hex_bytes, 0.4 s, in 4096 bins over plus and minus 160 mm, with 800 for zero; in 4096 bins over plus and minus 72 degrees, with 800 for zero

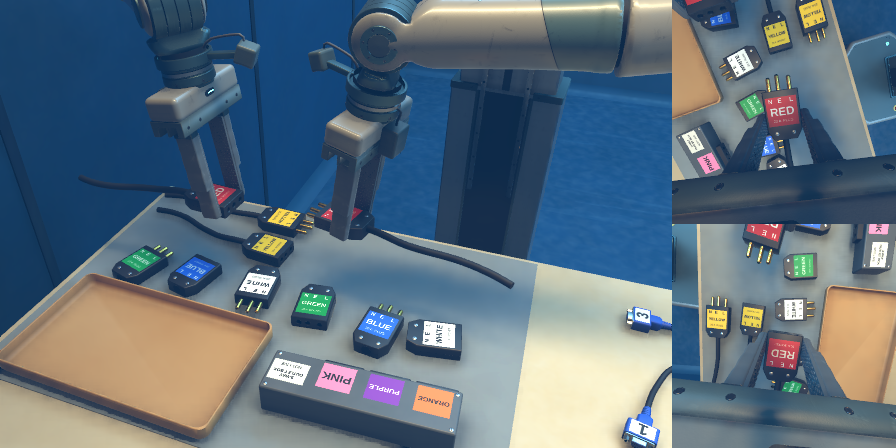R -154 448 704, 14 99 -7, -41 0 -91, 50. L 21 461 673, -13 99 9, 54 0 84, 49. Base. Camera 588, 0 57 82, 100 0 0

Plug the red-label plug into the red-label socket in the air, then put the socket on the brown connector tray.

922807834800800800B099DE63F7F681680075DB17800800800
